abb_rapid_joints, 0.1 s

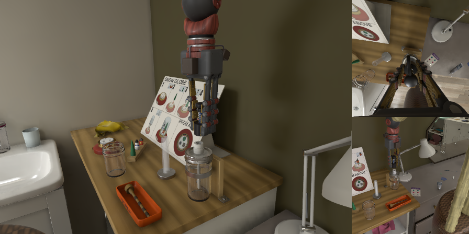R joints -26 8 25 98 0 49 -169, 504 236 203, 0 0 -100, 27 -96 0, 33. Torso joints 264. Camera 213 -225 382, 42 87 -28, 90 -44 -3
MoveAbsJ [-26.2,7.7,25.3,97.9,0.3,48.9,-169.4], vmax, fine, tool0;
g_MoveTo 33.3;
Set_torso [263.9];

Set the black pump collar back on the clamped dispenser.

MoveAbsJ [-26.5,7.5,26.2,99.2,0.4,47.4,-169.3], vmax, fine, tool0;
g_MoveTo 0.0;
